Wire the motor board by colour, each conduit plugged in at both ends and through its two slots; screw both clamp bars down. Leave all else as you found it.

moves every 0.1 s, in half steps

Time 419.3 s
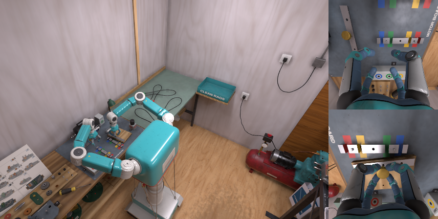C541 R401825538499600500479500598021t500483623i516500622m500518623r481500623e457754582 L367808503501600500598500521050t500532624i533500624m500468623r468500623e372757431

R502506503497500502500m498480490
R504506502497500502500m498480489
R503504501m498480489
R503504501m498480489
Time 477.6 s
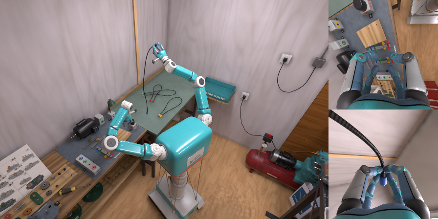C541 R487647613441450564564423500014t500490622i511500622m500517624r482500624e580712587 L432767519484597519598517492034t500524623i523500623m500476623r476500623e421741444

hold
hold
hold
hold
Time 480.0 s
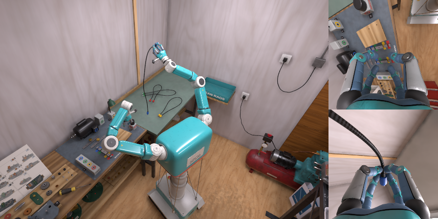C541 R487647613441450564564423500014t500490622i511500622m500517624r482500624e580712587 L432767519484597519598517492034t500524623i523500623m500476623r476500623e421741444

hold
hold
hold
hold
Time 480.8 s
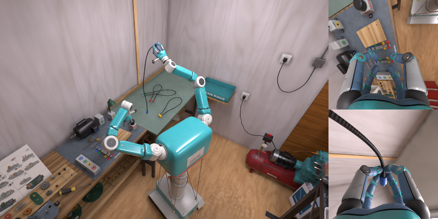C541 R487647613441450564564423500014t500490622i511500622m500517624r482500624e580712587 L432767519484597519598517492034t500524623i523500623m500476623r476500623e421741444

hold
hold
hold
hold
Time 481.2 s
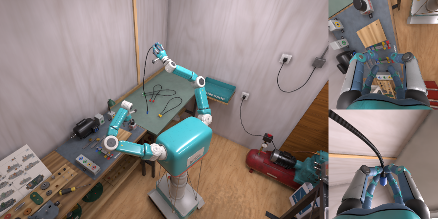C541 R487647613441450564564423500014t500490622i511500622m500517624r482500624e580712587 L432767519484597519598517492034t500524623i523500623m500476623r476500623e421741444

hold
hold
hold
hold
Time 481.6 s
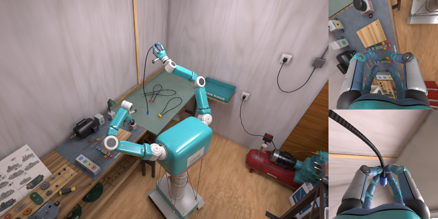C541 R487647613441450564564423500014t500490622i511500622m500517624r482500624e580712587 L432767519484597519598517492034t500524623i523500623m500476623r476500623e421741444

R505504497497490495500 L520522529509500486500t500501500i502500500m500498500r499500500
R509510495495480491500 L539546559517500473500t500504500i504500500m500496500r496500500
R513510497495478488500 L546556570520500467500
R512510495493478486500 L546556570521500465500
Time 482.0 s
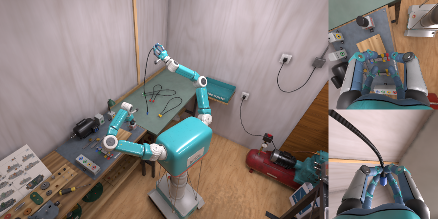C541 R488650613433455559560420507014t500490622i511500622m500517624r482500624e585713590 L438774527497596527600505493038t500526623i526500623m500474623r475500623e419745448

R511510491492478488500 L544556568523500467500
R511510493493478489500 L544554568521500468500
R511510496495476488500 L546554570520502467500e487538531
R509510495495476488500 L546556570521502465500
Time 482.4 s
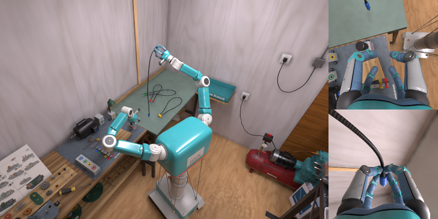C541 R490653611418467547548415523014t500490622i511500622m500517624r482500624e591714593 L450788546524587542597478491042t500528623i527500623m500473623r472500623e416753455

R509510495493478489500 L544556568521500465500
R509510495492478488500e520504504 L544556568520500467500
R511510496492478488500e517504504 L546556570520500467500
R512510495493478489500 L546556570520500467500
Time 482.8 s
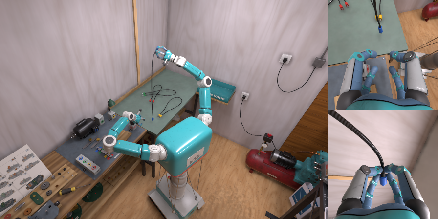C541 R492656610409477533535413535014t500490622i511500622m500518624r482500624e596715594 L460801562545571554588455486042t500528623i527500623m500473623r472500623e413767464

R509510495495478488500 L546556567521500468500
R508510496495478488500 L541552563520500470500
R508512496495482491500 L525530539511500481500
R508516499495488493500 L511508512
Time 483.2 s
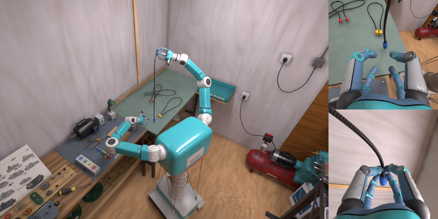C541 R493660610403486519521412543014t500490622i511500622m500517624r482500624e596718597 L468812575558553562577440480042t500528623i527500623m500473623r472500623e415783473

R508516499 L504496498503500500500
R509518502
R512520507
R517518514
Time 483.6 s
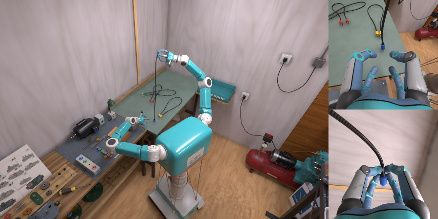C541 R495665611402487517519412544014t500490622i511500622m500517624r482500624e599721600 L468812575558552562577440479042t500528623i527500623m500473623r472500623e415783473

R522516521
R526516525
R529516527e531518510
R534514531e531518510
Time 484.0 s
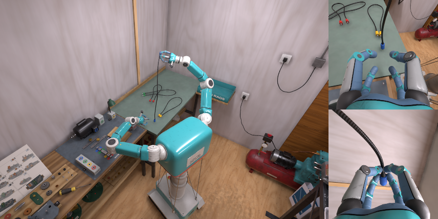C541 R499668616402487517519412544014t500490622i511500622m500517624r482500624e605725603 L468812575558553562577440479042t500528623i527500623m500473623r472500623e415783473

R534514531e527520512
R530514530e522520511
R519508518
R509500505
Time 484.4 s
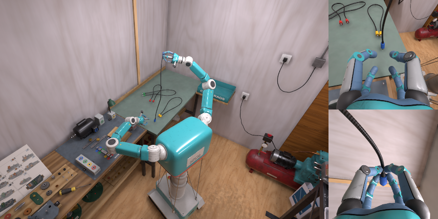C541 R506672623402487517519412544014t500490622i511500622m500517624r482500624e609729605 L468812575558553562577440479042t500528623i527500623m500473623r472500623e415783473

hold
hold
hold
hold
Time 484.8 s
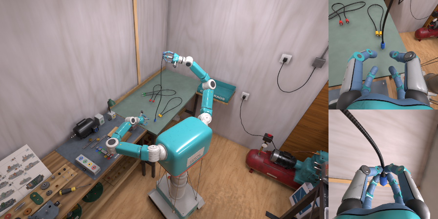C541 R506672623402487517519412544014t500490622i511500622m500517624r482500624e609729605 L468811575558553562577440479042t500528623i527500623m500473623r472500623e415783473

hold
hold
hold
L520512522503502497500
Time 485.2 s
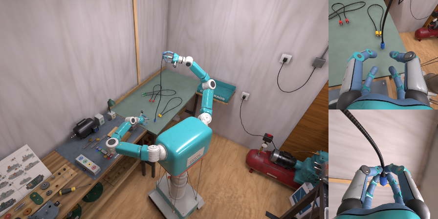C541 R506672623402487517519412544014t500490622i511500622m500517624r482500624e609729605 L468811575558553562577440479042t500528623i527500623m500473623r472500623e415783473

L540528546508502494500
R502498501 L546536554509500492500
L544532550508500494500e524534549
L539528543507500495500e525530545
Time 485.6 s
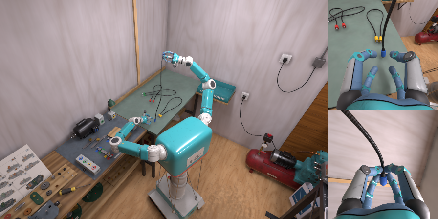C541 R506672623402487517519412544014t500490622i511500622m500517624r482500624e609729605 L476818585561547564574437475042t500528623i527500623m500473623r472500623e419791484

L535524540508500496500e525528539
L530522533
L528520526
L525516523
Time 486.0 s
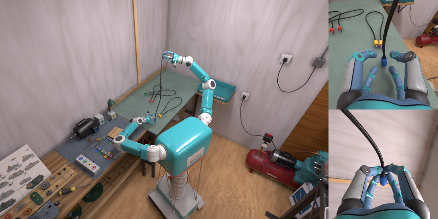C541 R506672623402487517519412544014t500490622i511500622m500517624r482500624e609729605 L483824593562543566573437472042t500528623i527500623m500473623r472500623e424796491

L522514521
L520514520
L520514517
L514508512
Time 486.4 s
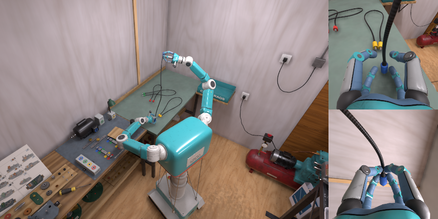C541 R506672623402487517519412544014t500490622i511500622m500517624r482500624e609729605 L488828598562543566573437472042t500528623i527500623m500473623r472500623e428798496

hold
L503496500501500498500
L501496498
hold
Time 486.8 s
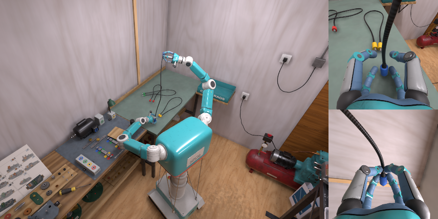C541 R506672623402487517519412544014t500490622i511500622m500517624r482500624e609729605 L489828599562542566572437472042t500528623i527500623m500473623r472500623e429799497

hold
L503498497499500502500t500499500i499500500m500501500r501500500
L504498495t500495500i496500500m500504500r504500500
L504498495499500502500t500487500i488500500m500512500r512500500
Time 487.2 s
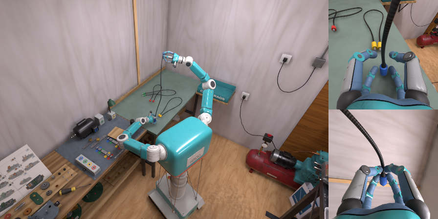C541 R506672623402487517519412544014t500490622i511500622m500517624r482500624e609729605 L489829599562543566573437473038t500525623i526500623m500474623r474500623e429799497

Lt500487500i488500500m500512500r512500500
Lt500487500i487500500m500513500r513500500
Lt500498499i495500498m500504498r504500498
Lt500494495i489500493m500515492r515500492
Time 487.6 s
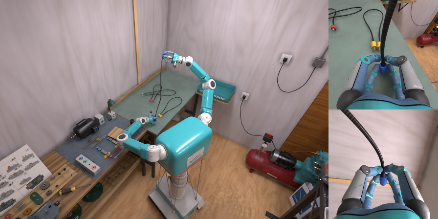C541 R506672623402487517519412544014t500490622i511500622m500517624r482500624e609729605 L489829599562543565573437473020t500513623i514500623m500480625r480500625e429798497

Lt500482488i474500483m500532480r532500480
Lt500475485i469500477m500539473r539500473
Lt500479487i472500480
Lm500537474
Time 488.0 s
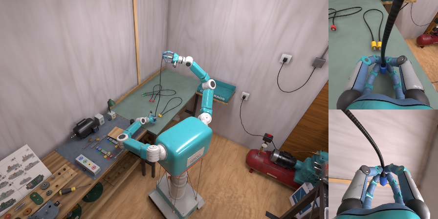C541 R506672623402487517519412544014t500490622i511500622m500517624r482500624e609729605 L489829599562543566573437473014t500510621i510500621m500482624r482500624e429798497

Lt500479486
Lm500537473
hold
Li472500478
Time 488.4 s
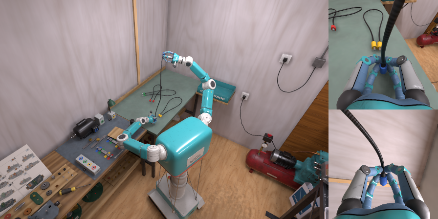C541 R506672623402487517519412544014t500490622i511500622m500517624r482500624e609729605 L489829599562543565573437473014t500510621i510500621m500482624r482500624e429798497

hold
hold
hold
R508484499497500497500 L496476492499500502500
R516470503494500492500 L490456484
